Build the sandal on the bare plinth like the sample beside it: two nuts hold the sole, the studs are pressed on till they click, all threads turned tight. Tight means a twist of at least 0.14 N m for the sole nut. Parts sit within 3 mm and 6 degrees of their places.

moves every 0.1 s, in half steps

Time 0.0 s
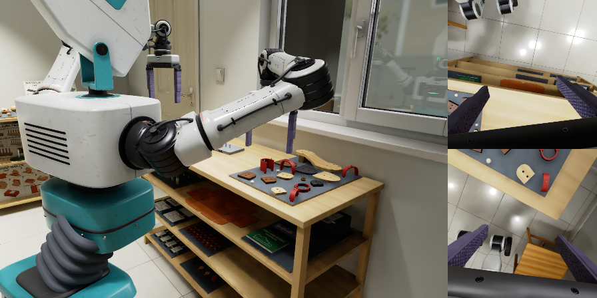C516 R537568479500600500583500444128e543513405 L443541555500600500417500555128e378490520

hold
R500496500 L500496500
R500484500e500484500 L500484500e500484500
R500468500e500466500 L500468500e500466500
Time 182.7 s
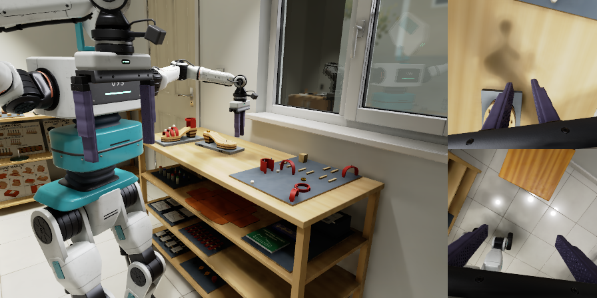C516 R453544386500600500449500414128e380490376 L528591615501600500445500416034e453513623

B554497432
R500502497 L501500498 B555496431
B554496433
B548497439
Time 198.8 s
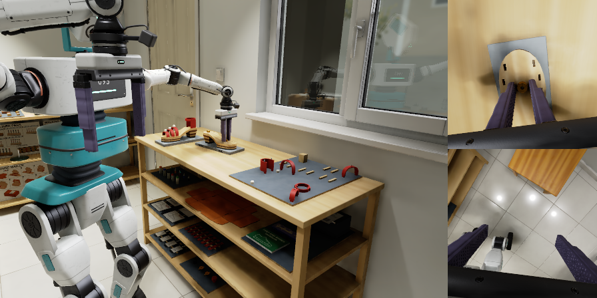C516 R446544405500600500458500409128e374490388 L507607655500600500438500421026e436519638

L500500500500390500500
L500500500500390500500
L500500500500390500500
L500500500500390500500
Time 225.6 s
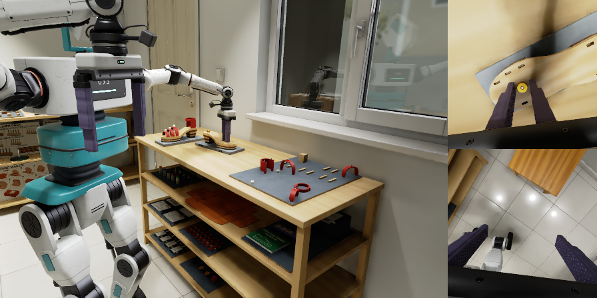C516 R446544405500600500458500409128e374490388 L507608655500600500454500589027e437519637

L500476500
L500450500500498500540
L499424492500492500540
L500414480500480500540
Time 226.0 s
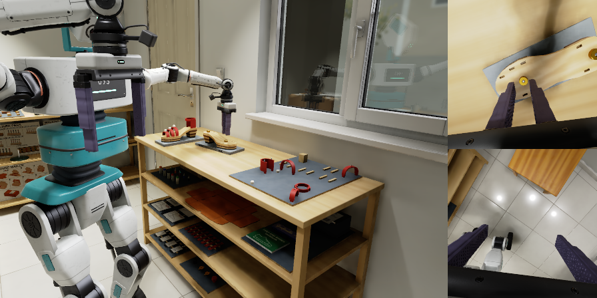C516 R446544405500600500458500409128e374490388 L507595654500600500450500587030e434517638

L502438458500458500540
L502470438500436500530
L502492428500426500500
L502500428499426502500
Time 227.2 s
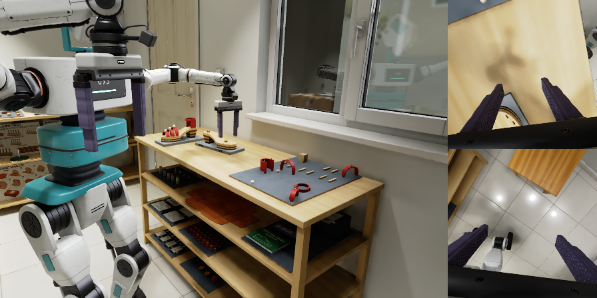C516 R446544405500600500458500409128e374490388 L508590610500600500415500448071e438517637

L502502428500424500500
L502504428500426500500
L503504431498428499500
L502502436498432499500
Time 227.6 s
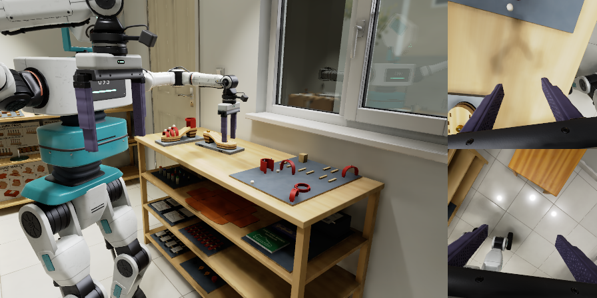C516 R446544405500600500458500409128e374490388 L509591594500600501455501411071e444522634

L502502446498442499500
L501502456499454502500
L500502467499466502500
L501500478500476500500
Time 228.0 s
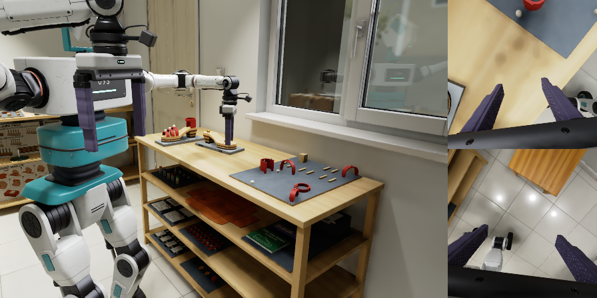C516 R446544405500600500458500409128e374490388 L509591585500600500485500401071e449525631

L500500490500488500500
hold
hold
B501500499
L500500500 B508500491
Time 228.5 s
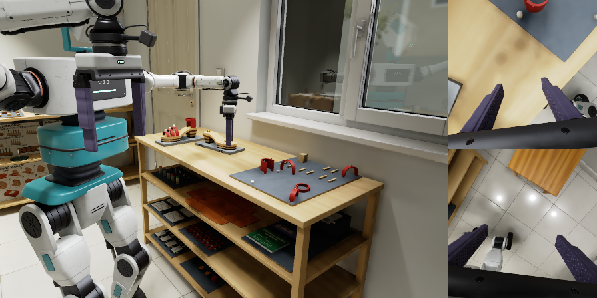C516 R446544405500600500457500409128e374490388 L510591584500600500488500401071e450526631

B520500477
R502502497 L504502495 B534499461
B546498447
R501502496 B554497438
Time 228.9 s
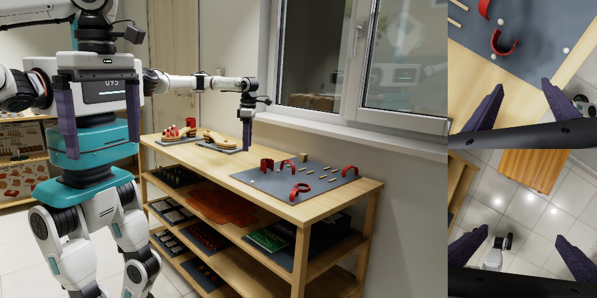C516 R445543389500600500446500416128e372490382 L531591558500600500475500403071e474526615

B558496433
R498502499 L500498497 B558496432
L500498497 B555497436
B548498445
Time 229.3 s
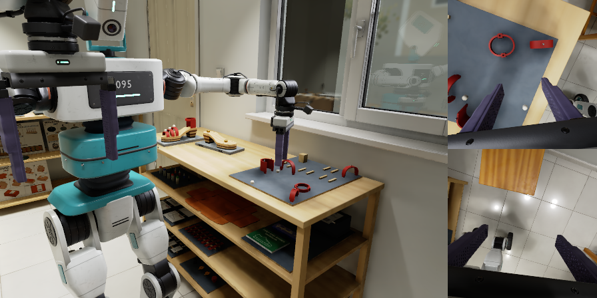C516 R440544366500600500432500427128e366490372 L555591517499600501458500409071e514526579

R499498502 L500500503 B537498457
B524499471
R499496504 L496498505 B510499487
L498498506
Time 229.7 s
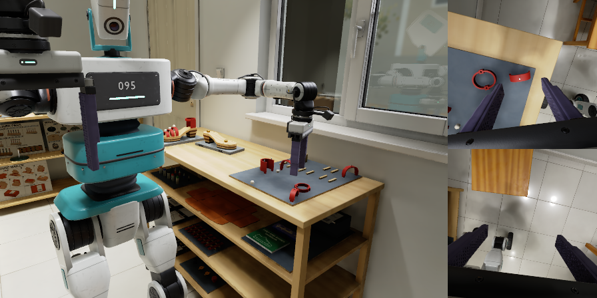C516 R436544354500600500425500433128e363490367 L565591494500600501450501414071e529526560

hold
R500500500
hold
hold
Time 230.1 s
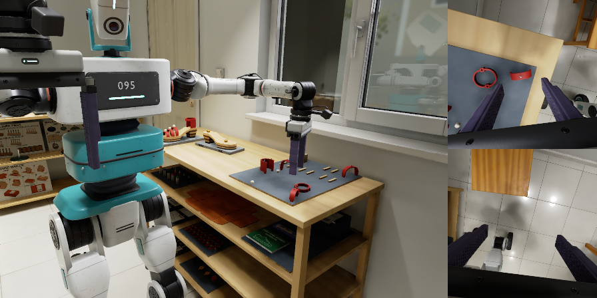C516 R436544355500600500426500433128e363490367 L565591495500600500450500413071e528526561

hold
L500518503
L500536503
L502546504
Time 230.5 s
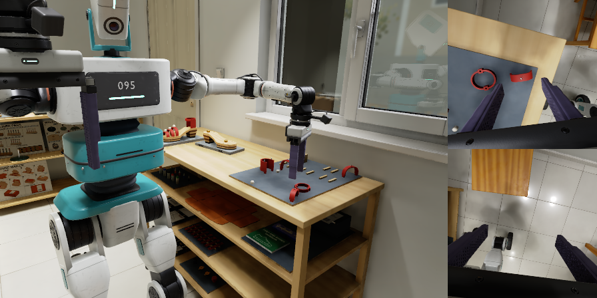C516 R436544355500600500426500433128e363490367 L565595495500600500450500413071e528526561

L502546504
L500538503
L500528500
L500514500
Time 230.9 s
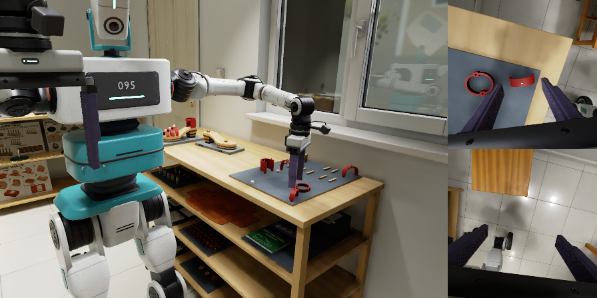C516 R436544355500600500426500433128e363490367 L565604496500600500450500414071e528527561

hold
hold
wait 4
L499500502
hold
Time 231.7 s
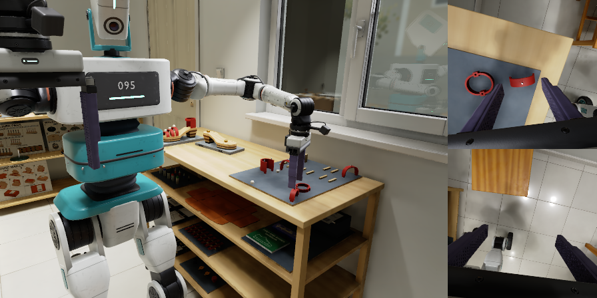C516 R436544355500600500426500433128e363490367 L565604496500600500450500413071e528527561

hold
hold
L500520500
L500540500
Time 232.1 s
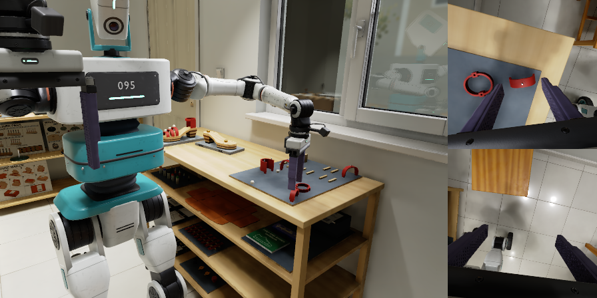C516 R436544355500600500426500433128e363490367 L565607496500600500450500413071e528528561

L500546500
L502542501
L502536501
L500526500
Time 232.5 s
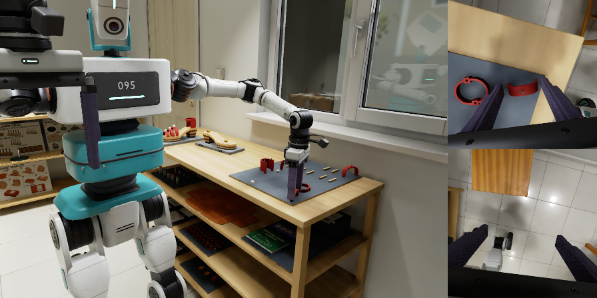C516 R436544355500600500426500433128e363490367 L565615496500600500450500413071e529530560

L498514499
L500504500
hold
L500500500500500500460
L500500500500500500460
L500500500500500500460
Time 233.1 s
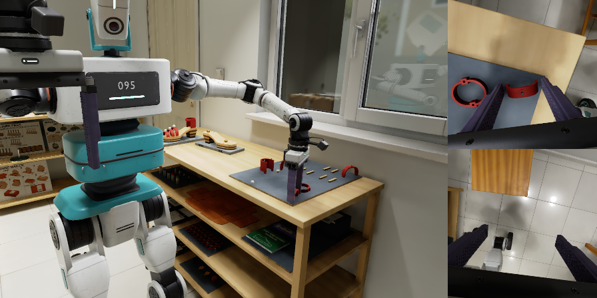C516 R436544355500600500426500433128e363490367 L565616496500600500450500414071e529530559

hold
L500500500500500500460
L500500500500500500490
L500500500500500500490
L500500500500500500490
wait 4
L500474500
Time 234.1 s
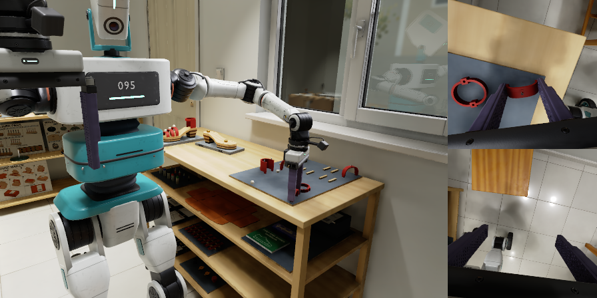C516 R436544355500600500426500433128e363490367 L565616496500600500450500414057e529530559

L502446501
L502420504
L506410515500504500500
L525426547500516500500
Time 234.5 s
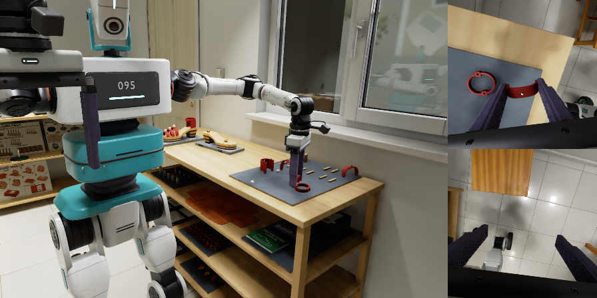C516 R436544355500600500425500433128e363490367 L566601498500600500449500414057e527526562

L542452580502528501500
L550474599500534503500
L555486606500536500500
L557492607501536498500
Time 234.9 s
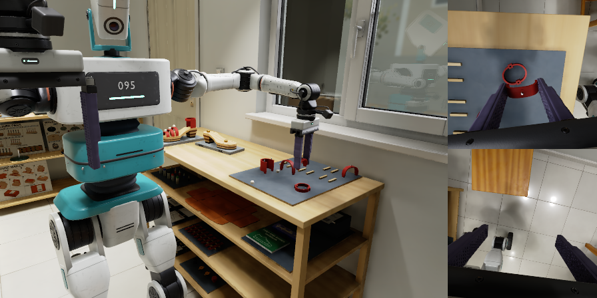C516 R436544355500600500426500433128e363490367 L574594515499600500432499426057e522519569

L555492608501536498500
L553492604501536498500
L551492597501534498500
L544494584503530500500
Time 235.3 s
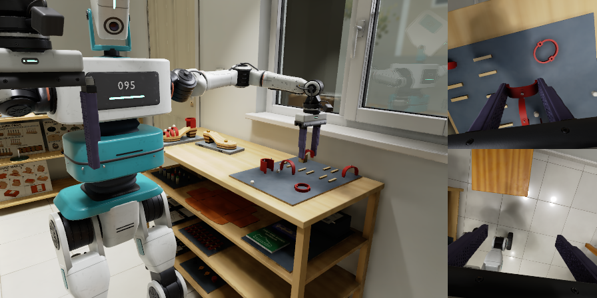C516 R436544355500600500426500433128e363490367 L587592540500600500414500449057e520516571

L536494568503524500500
L526496548501518498500
L517498533501512498500
L509498517
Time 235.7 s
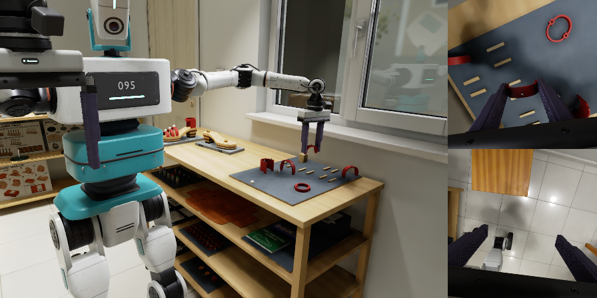C516 R436544355500600500426500433128e363490367 L593591552500600500407500462057e521517570

hold
L500500500
hold
B499500501
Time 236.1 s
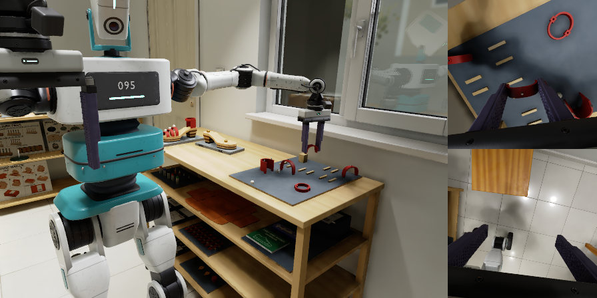C516 R436544355500600500426500433128e363490367 L594591553500600501407501462057e521517570

B492500509
B479500523
R499498504 L496500505 B465499539
L497498508497500500500 B453498553
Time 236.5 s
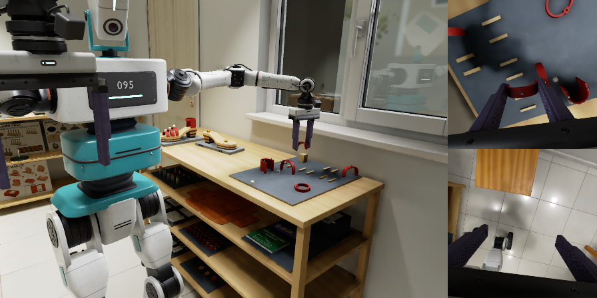C516 R439544363500600500430500429128e365490370 L583591570500600501410501456057e509517583

R499496504 B445497562
L499498502 B442496566
R500500500 B442496566
B446497562
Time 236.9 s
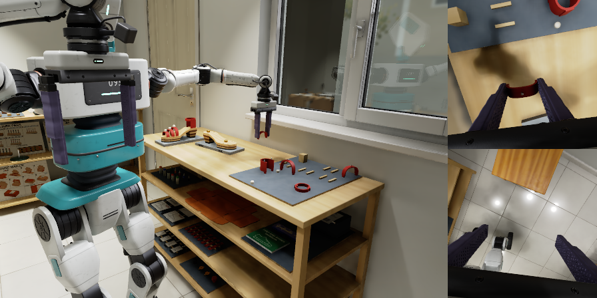C516 R444543388500600500445500416128e371490381 L545591620500600500420500440057e470517617

B453497554
B464498541
R501502496 L501500496 B478499526
R501502496 L504500495
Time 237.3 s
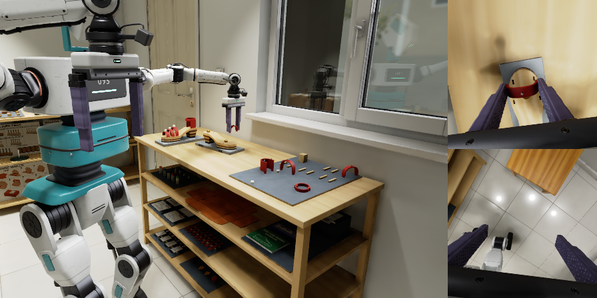C516 R444543405500600500457500410128e373490388 L514590647500600500429500430057e441517636

L506502495
R502502497
hold
hold
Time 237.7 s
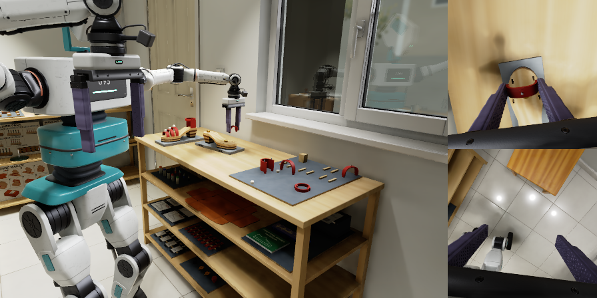C516 R445544404500600500457500410128e373490387 L515591646499600500429500430057e442517635

R500500500 L500500500
hold
hold
hold
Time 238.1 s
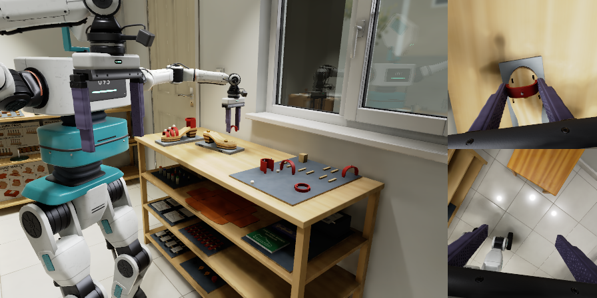C516 R445544404500600500457500410128e373490387 L515591647500600500429500430057e441517635

L494522505500498500500
L488546509
L491556508
L498552503
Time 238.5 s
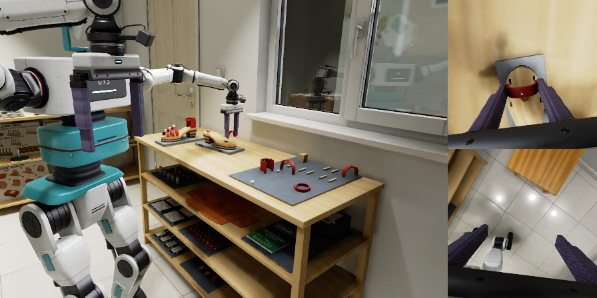C516 R445544404500600500457500410128e373490388 L513600648499600500429500429057e441517635

L500540500
L500526500
L500512500
hold
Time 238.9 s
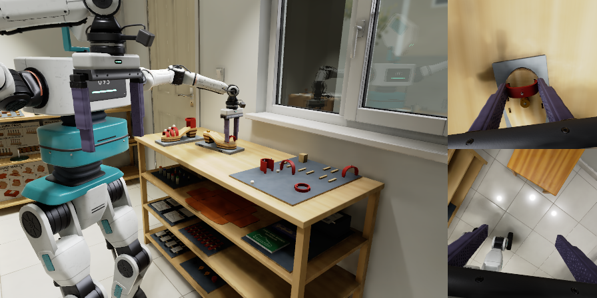C516 R445544404500600500457500410128e373490388 L514605648500600500429500429057e442519635

hold
L500500500
hold
hold
hold
L501502498
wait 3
L500504503
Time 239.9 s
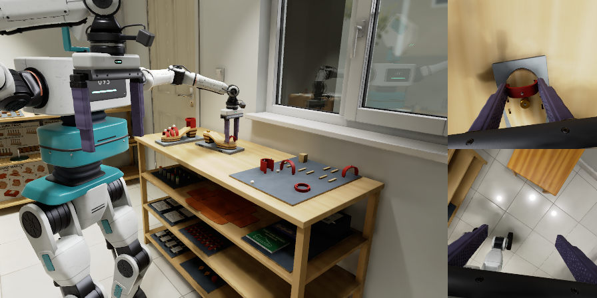C516 R445544404500600500457500410128e373490388 L514605648500600500429500429057e442519635

L500508503
L500510500
L500510500
L500512500
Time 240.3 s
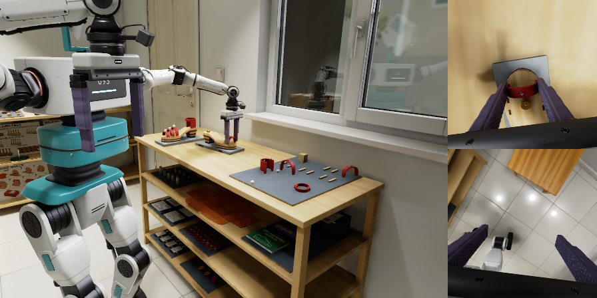C516 R445544404500600500457500410128e373490388 L514607648500600500430500429057e443519635

L500516500
hold
hold
L501504498
